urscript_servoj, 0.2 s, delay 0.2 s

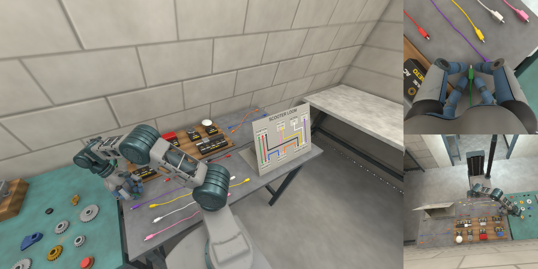R joints 9 -56 51 72 -12 87 -32, 453 247 877, -34 -36 -87, -8 93 -35, 30, tips 0 -25 158, 24 0 158, 0 25 157, -24 0 157. Torso joints 575. Base. Head -28 42. Camera 14 125 1554, 65 -34 -67, -46 -89 0
servoj([0.1530, -0.9765, 0.8823, 1.2538, -0.2022, 1.5256, -0.5602])
rq_move(207)
set_thumb([0.000, -0.025, 0.158])
set_index([0.024, 0.000, 0.158])
set_middle([0.000, 0.025, 0.157])
set_ring([-0.024, 0.000, 0.157])
set_torso([0.575])
set_base([0.000, 0.000, 0.0000])
set_head([-0.4831, 0.7399])

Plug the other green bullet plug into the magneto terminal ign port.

servoj([0.1195, -0.9311, 0.8268, 1.2782, -0.2367, 1.5576, -0.5363])
rq_move(187)
set_thumb([0.000, -0.031, 0.158])
set_index([0.032, 0.000, 0.157])
set_middle([0.000, 0.030, 0.157])
set_ring([-0.032, 0.000, 0.157])
